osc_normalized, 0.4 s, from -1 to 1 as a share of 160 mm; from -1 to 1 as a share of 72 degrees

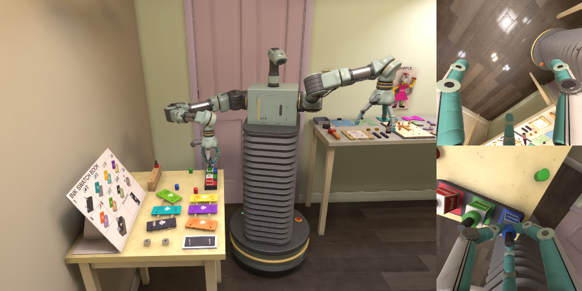R 350 -295 77, 0 0 -100, -99 -12 0, 19, tips 0 -18 146, 15 8 146, -15 9 146. L 361 477 336, 0 0 -100, 0 -100 0, 142, tips 0 82 147, 71 -41 147, -71 -41 147. Base. Camera 1708 129 777, -89 -25 -39, -25 97 -4

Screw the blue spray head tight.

[0.004, 0.003, -0.003, -0.001, 0.002, -0.700, 0.94, 0.000, 0.000, 0.000, 0.000, 0.000, 0.000, -0.007, -0.005, 0.002, 0.000, 0.000, 0.000, 0.000, 0.000, 0.000, -1.00, 0.000, 0.000, 0.000, 0.000, 0.000, 0.000, 0.000, 0.000, 0.000, 0.000, 0.000, 0.000]
